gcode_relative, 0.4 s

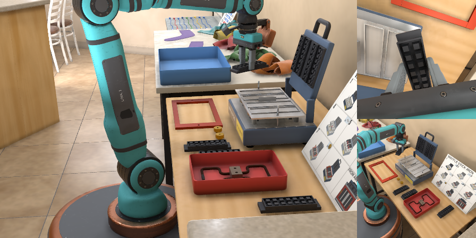R 357 326 196, -1 1 -100, -80 60 1, 42. Camera 764 -1367 639, -35 87 -35, 93 36 -3

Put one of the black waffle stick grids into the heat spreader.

G91 G1 X33.3 Y-26.3 Z-48.3 A0.0 B0.2 C-20.0 S31.7
